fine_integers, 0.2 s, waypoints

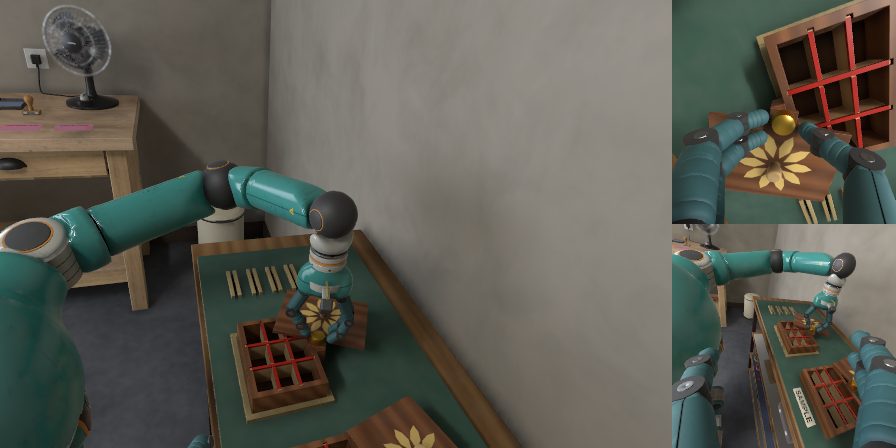R 244 -206 1121, 36 88 -29, 92 -28 28, 126, tips 0 -75 146, 12 74 147, -12 74 147. L 523 85 943, 0 0 -100, -94 35 1, 30, tips 0 23 145, 12 -23 146, -12 -24 146. Base. Camera 311 -433 1481, 34 80 -50, 94 -33 11
24363,-20650,112141,-16112,-14743,-14637,12610,0,-7489,14558,1152,7363,14674,-1151,7363,14674,52323,8451,94296,17956,-25768,-97,2968,0,2326,14509,1152,-2285,14618,-1152,-2420,14629,0,0,0

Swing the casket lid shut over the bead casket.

24342,-20659,112150,-16110,-14744,-14639,12610,0,-7487,14559,1152,7360,14675,-1152,7360,14675,53048,10065,96279,18258,-25476,-174,2585,0,2256,14494,1152,-2138,14619,-1152,-2255,14595,-6,3,1
